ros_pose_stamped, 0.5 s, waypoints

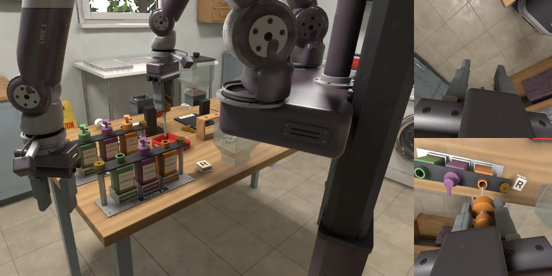R 384 11 262, 0 0 -100, 2 -100 0, 35. L 364 399 164, 1 0 -100, -91 -41 -1, 41. Base. Camera -103 690 521, 41 -82 -40, -88 -46 3
right_pose: {position: {x: 0.3839, y: 0.0115, z: 0.2618}, orientation: {x: 1.000, y: 0.011, z: -0.001, w: 0.001}}
right_gripper: {position: 0.0353}
left_pose: {position: {x: 0.3642, y: 0.3987, z: 0.1643}, orientation: {x: -0.840, y: 0.542, z: -0.003, w: 0.002}}
left_gripper: {position: 0.0411}
base: {forward: 0.0000, left: 0.0000, turn_left: 0.000}

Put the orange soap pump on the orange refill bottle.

right_pose: {position: {x: 0.3835, y: 0.0125, z: 0.2083}, orientation: {x: 1.000, y: 0.029, z: -0.001, w: 0.001}}
right_gripper: {position: 0.0302}
left_pose: {position: {x: 0.3641, y: 0.3987, z: 0.1644}, orientation: {x: -0.840, y: 0.542, z: -0.003, w: 0.002}}
base: {forward: -0.0001, left: -0.0002, turn_left: 0.000}
